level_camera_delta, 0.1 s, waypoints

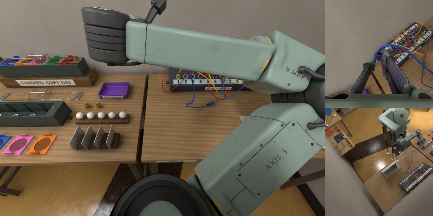R 3 136 442, 36 27 89, 78 44 -45, 15. Base. Head -2 47. Camera 1312, 0 73 68, 100 0 0

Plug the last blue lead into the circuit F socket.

R527545521510509503486 B500500500 E502500
